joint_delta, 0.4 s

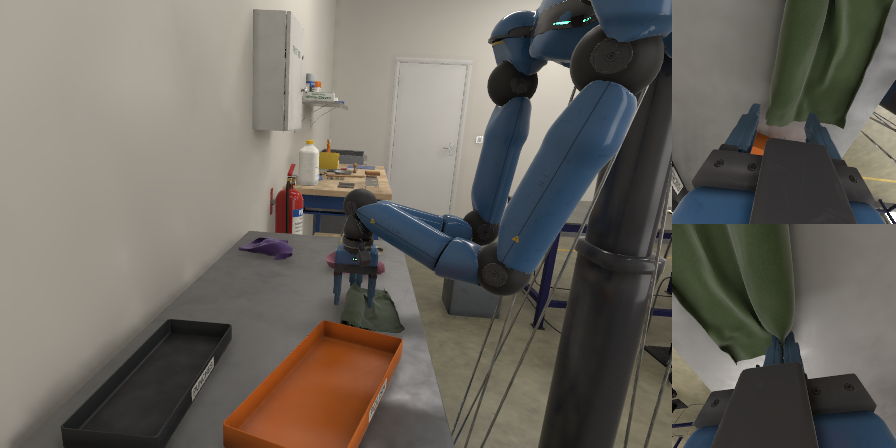R joints -1 -1 104 0 -102 -87, 426 -206 16, 0 0 -100, 100 -2 0, 6. L joints -34 11 96 0 -108 -57, 431 -20 61, 0 0 -100, -100 2 0, 66. Torso joints 756. Base. Camera 442 892 469, 4 -97 -24, -100 -6 5

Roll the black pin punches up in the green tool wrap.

R499500500499500501498 L526479490498530473500 B500500500
